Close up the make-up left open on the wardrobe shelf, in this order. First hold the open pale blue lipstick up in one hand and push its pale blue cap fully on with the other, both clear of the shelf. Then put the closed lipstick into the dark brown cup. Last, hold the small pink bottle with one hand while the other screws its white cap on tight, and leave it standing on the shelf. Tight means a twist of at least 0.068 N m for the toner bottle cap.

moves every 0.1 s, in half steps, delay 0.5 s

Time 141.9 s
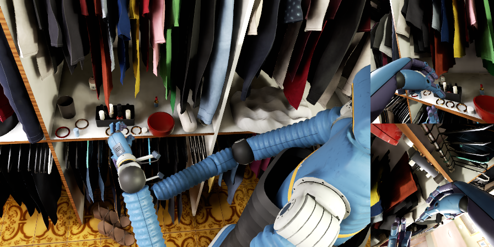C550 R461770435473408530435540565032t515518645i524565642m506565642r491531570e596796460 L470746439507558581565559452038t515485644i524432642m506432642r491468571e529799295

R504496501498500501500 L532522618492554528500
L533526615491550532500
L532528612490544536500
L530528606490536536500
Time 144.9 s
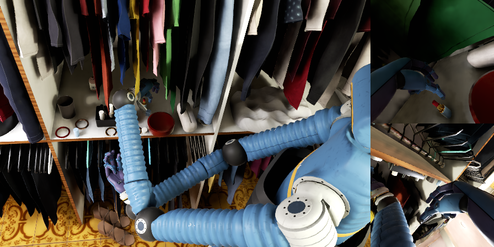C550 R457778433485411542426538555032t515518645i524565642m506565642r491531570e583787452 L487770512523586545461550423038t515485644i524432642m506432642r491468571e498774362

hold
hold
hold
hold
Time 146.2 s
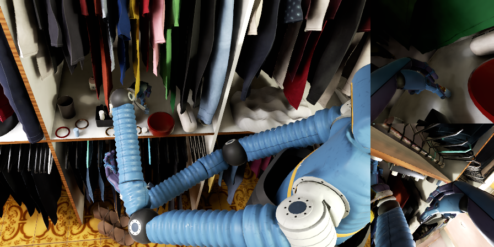C550 R457778433485411542426538555032t515518645i524565642m506565642r491531570e584787452 L479774508513593535469537412035t515483644i524433642m506434642r491468570e493769359

hold
hold
Lt500497500i500503500m500503500
Lt500494500i500506500m500507500
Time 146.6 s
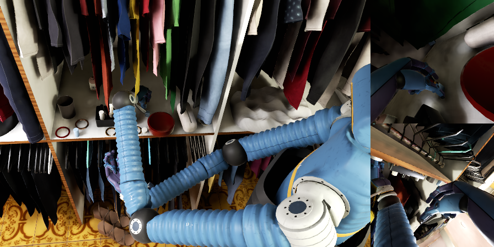C550 R457778433485411542426538555032t515518645i524565642m506565642r491531570e584787452 L479782508511595530469532411034t515483645i524434642m506434642r491468571e494769359

Lt500491499i500509500m500510500
Lt500489499i500510500m500510500
Lt500496500i500502499m500502499r500500499
Lt500493501i499502499m500504497r500500496
Lt500487500i498504497m500508495
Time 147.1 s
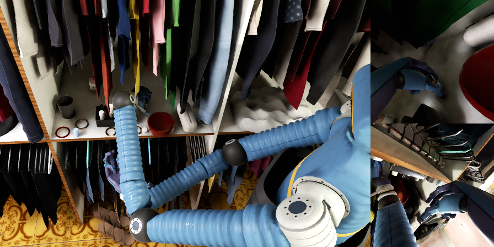C550 R457778433485411542426538555032t515518645i524565642m506565642r491531570e584787452 L479782508511595530468532411031t515482645i524435642m506435642r491468571e494769360

Lt500486500r500500496
Lt500486499i499506498m500509496r500499496
Lt500489499i500504499m500508497
Lt500492500i500503500m500507498r500499497
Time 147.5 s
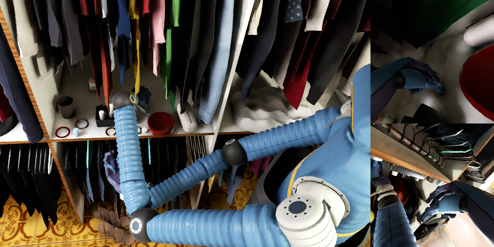C550 R457778433485411542426538555032t515518645i524565642m506565642r491531570e584787452 L479782508511595530468532411017t515474644i524443642m506441643r491468570e494769360

Lt500492500r500499497
Lr500499497
Lr500499497
L504492499
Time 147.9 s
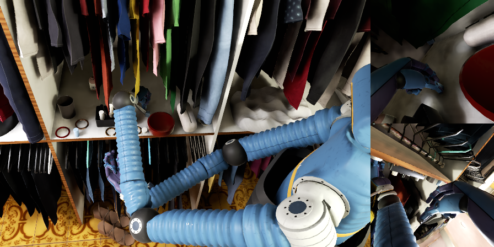C550 R457778433485411542426538555032t515518645i524565642m506565642r491531570e584787452 L479782508511595530468532411015t515472645i523444641m506441642r491468564e494769360

L504488499m499507497r500499498
L503484491502502501500
L506482477r499498498
L506484456502502499500
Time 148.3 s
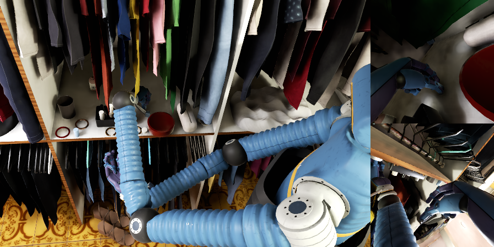C550 R457778433485411542426538555032t515518645i524565642m506565642r491531570e584787452 L479782508511595530468532411015t515473645i523444642m507441642r491466560e494769360

L506486438502502499500
L501490420502504499500t500490499m500508497
L495490407498506501500t500489499
L485484404492510502500t500488499i499504498m500509496
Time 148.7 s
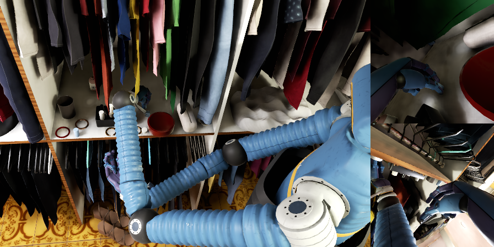C550 R457778433485411542426538555032t515518645i524565642m506565642r491531570e584787452 L479780507511595531468532411015t515473645i523444642m506441642r491465558e494769359

L477474403489514503500t500486499m500510495
L467464405484516503500i499505498
L461458405480518504500
L459456406479518506500t499486500
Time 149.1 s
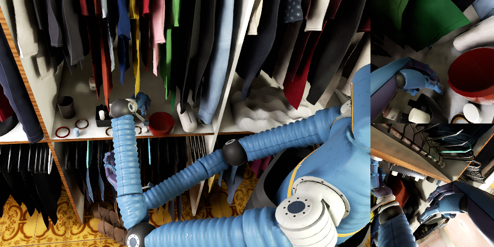C550 R457778433485411542426538555032t515518645i524565642m506565642r491531570e584787452 L479778493511594531466533412014t515473644i523445642m506442642r490464557e493771347

L457454406479518506500e469442459
L458456408481516506500
L456460411485512505500
L461474420490510501500
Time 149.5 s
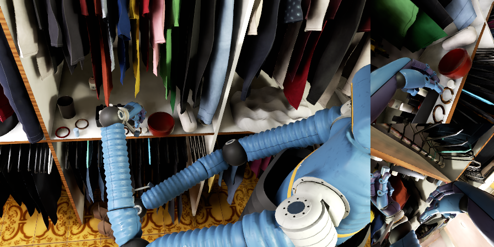C550 R457778433485411542426538555032t515518645i524565642m506565642r491531570e584787452 L474773472512597522457525413014t515472644i523445641m506441642r490464557e489766332

L465482433494506500500
L475494451i500503499m500511495
L482502468t500491499i500501500m500508496
L490506482
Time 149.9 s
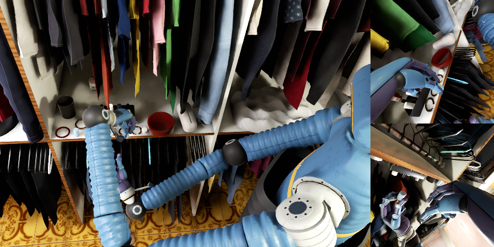C550 R457778433485411542426538555032t515518645i524565642m506565642r491531570e584787452 L464765451509599508446511417014t514472645i523445641m506441642r490464557e483755323

L498506492
hold
hold
hold
